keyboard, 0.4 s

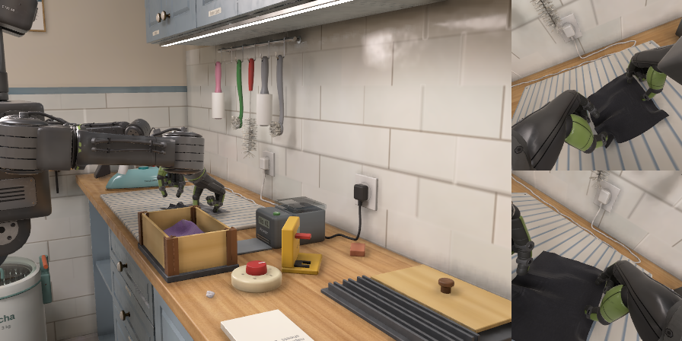R -152 376 1481, -14 97 20, 81 0 58, 28, tips 15 17 125, 15 77 126, 6 44 75, -10 40 66, -21 39 59. L -268 339 1553, 4 95 -30, -80 -15 -59, 19, tips 15 -22 124, 15 -69 125, 7 -44 74, -10 -40 66, -21 -39 59. Base. Camera 406, 0 17 99, 100 1 0

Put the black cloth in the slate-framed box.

R> thumb 0 0 -1 index 0 -1 -1 L> d12 f4 w9 i2 q2 l4 x1 thumb 0 5 1 index -2 -5 2 middle -1 0 2 ring 0 0 2 little 0 0 2
